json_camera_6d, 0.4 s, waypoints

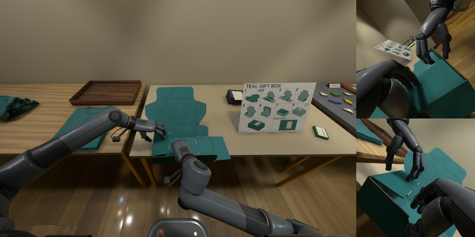R -3 168 566, -8 45 89, -25 -87 42, 30, tips 17 23 124, 26 70 124, 6 70 124, -15 70 121. L -113 101 613, 30 64 70, -95 29 14, 58, tips 17 -9 124, 27 -82 125, 6 -85 125, -16 -84 121. Base. Head 0 45. Camera 1379, 0 -71 -71
{"right": {"position": [-0.003, 0.168, 0.566], "rotation": [-0.966, 0.186, -0.180, -0.246, -0.875, 0.417], "gripper": 0.030, "thumb": [0.017, 0.023, 0.124], "index": [0.026, 0.070, 0.124], "middle": [0.006, 0.070, 0.124], "ring": [-0.015, 0.070, 0.121]}, "left": {"position": [-0.113, 0.101, 0.613], "rotation": [0.111, 0.708, -0.697, -0.946, 0.290, 0.144], "gripper": 0.058, "thumb": [0.017, -0.009, 0.124], "index": [0.027, -0.082, 0.125], "middle": [0.006, -0.085, 0.125], "ring": [-0.016, -0.084, 0.121]}, "base": [0.000, 0.000, 0.000], "head": [-0.001, 0.786]}

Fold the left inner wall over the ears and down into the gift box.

{"right": {"position": [-0.004, 0.160, 0.560], "rotation": [-0.966, 0.183, -0.181, -0.227, -0.938, 0.261], "gripper": 0.043, "thumb": [0.017, 0.015, 0.124], "index": [0.027, 0.078, 0.124], "middle": [0.006, 0.078, 0.125], "ring": [-0.016, 0.078, 0.121]}, "left": {"position": [-0.114, 0.106, 0.618], "rotation": [0.110, 0.705, -0.700, -0.951, 0.279, 0.131], "gripper": 0.056, "thumb": [0.017, -0.009, 0.124], "index": [0.027, -0.084, 0.125], "middle": [0.006, -0.081, 0.125], "ring": [-0.016, -0.084, 0.121]}, "base": [0.000, 0.000, 0.000], "head": [-0.001, 0.786]}
